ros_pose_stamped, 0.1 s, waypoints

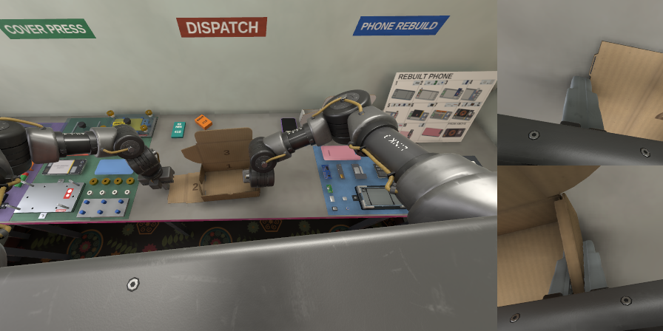R 473 -72 22, 46 0 -89, -1 -100 0, 9. L 461 296 12, 0 0 -100, 1 -100 0, 0. Base. Head -6 60. Camera 114 -5 732, 50 -5 -87, -10 -100 0
right_pose: {position: {x: 0.4729, y: -0.0717, z: 0.0217}, orientation: {x: 0.971, y: -0.003, z: 0.239, w: 0.001}}
right_gripper: {position: 0.0094}
left_pose: {position: {x: 0.4611, y: 0.2963, z: 0.0121}, orientation: {x: -1.000, y: -0.004, z: -0.001, w: 0.002}}
left_gripper: {position: 0.0000}
base: {forward: 0.0000, left: 0.0000, turn_left: 0.000}
head: {pan: -0.099, tilt: 1.050}

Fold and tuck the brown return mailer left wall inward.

right_pose: {position: {x: 0.4758, y: -0.0723, z: 0.0134}, orientation: {x: 0.966, y: -0.002, z: 0.257, w: 0.006}}
right_gripper: {position: 0.0084}
left_pose: {position: {x: 0.4623, y: 0.2872, z: 0.0312}, orientation: {x: -1.000, y: 0.000, z: -0.001, w: -0.001}}
left_gripper: {position: 0.0004}
head: {pan: -0.087, tilt: 1.050}
